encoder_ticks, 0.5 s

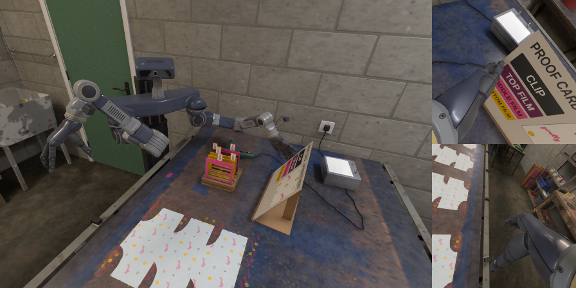R joints -8 107 37 86 -97 -109 -1, 389 -440 363, 14 6 -99, 12 -99 -5, 96, tips 15 -12 123, 21 106 124, 4 106 125, -13 107 122, -28 104 102. L joints 70 75 -58 87 53 -83 121, 583 464 168, 75 -36 -56, -1 -85 53, 30, tips 55 -104 74, 27 -144 96, 4 -154 102, -17 -145 97, -40 -122 87. Torso joints 469. Base. Camera 1116 -394 790, -69 51 -51, 57 82 5
1954,3260,2467,3022,948,811,2034,96,15,-12,123,21,106,124,4,106,125,-13,107,122,-28,104,102,2848,2903,1385,3035,2655,1106,3429,30,55,-104,74,27,-144,96,4,-154,102,-17,-145,97,-40,-122,87,469,0,0,2048

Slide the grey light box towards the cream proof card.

1953,3259,2467,3024,948,812,2032,96,15,-12,123,21,106,124,4,106,125,-13,107,122,-28,104,102,2752,2916,1363,3040,2612,1088,3530,29,56,-103,75,26,-143,97,4,-154,102,-17,-145,97,-39,-122,87,470,0,0,2048
